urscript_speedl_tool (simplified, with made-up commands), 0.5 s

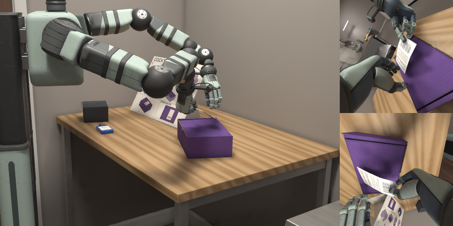R 90 386 1573, 44 35 82, -49 87 -11, 0, tips 13 34 104, 15 43 104, 5 38 53, -8 36 47. L 159 393 1656, 6 100 -2, -23 3 97, 36, tips 13 -15 104, 17 -64 105, 4 -64 105, -10 -64 102. Base. Camera 1307, 0 25 97, 100 -1 0

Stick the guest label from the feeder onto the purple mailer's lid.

right: speedl(in_tool([0.030, 0.064, 0.021, 0.00, 0.00, 0.00]), a=5)
right: rq_move(255)
right: set_thumb([0.000, 0.000, 0.000])
right: set_index([0.000, 0.000, 0.000])
right: set_middle([0.000, 0.000, 0.000])
right: set_ring([0.000, 0.000, 0.000])
left: speedl(in_tool([0.029, -0.117, 0.085, 0.00, 0.00, 0.00]), a=5)
left: rq_move(140)
left: set_thumb([0.000, 0.000, 0.000])
left: set_index([0.000, 0.000, 0.000])
left: set_middle([0.000, 0.000, 0.000])
left: set_ring([0.000, 0.000, 0.000])
set_base([0.000, 0.000, 0.000])
